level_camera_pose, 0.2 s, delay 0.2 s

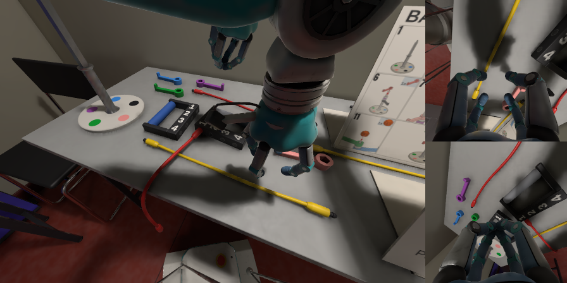R 23 124 360, -19 93 33, -56 17 -81, 0, tips 0 -8 122, 9 0 122, 0 6 121, -8 0 123. L 105 214 148, 13 99 2, -70 8 71, 46, tips 0 30 123, 30 0 123, 0 -29 123, -30 0 123. Base. Head -8 48. Camera 294, 0 74 67, 100 0 0
R506531340481593533444517419000t500500500i500500500m500500500r500500500 L526554287513599502430508571046t500500500i500500500m500500500r500500500 B500500500 E500500

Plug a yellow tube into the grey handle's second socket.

R506531340481593532444517419000t500502499i494500497m500498499r507500496 L526554287513599501430509571046 B500502485 E501500
